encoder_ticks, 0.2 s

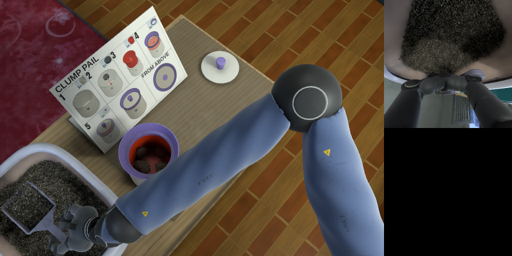R joints 124 17 -122 116 -34 -17 51, 788 153 149, 54 44 -72, -69 72 -7, 0, tips 0 -4 165, 15 -27 116, -15 32 178. Torso joints 531. Base. Camera 444 -28 1173, 30 -26 -92, -65 -76 0
3456,2244,660,3367,1666,1853,2625,0,0,-4,165,15,-27,116,-15,32,178,531,0,0,2048

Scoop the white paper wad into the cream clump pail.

3456,2245,660,3369,1667,1848,2624,0,0,3,162,15,-26,116,-15,15,173,531,0,0,2048
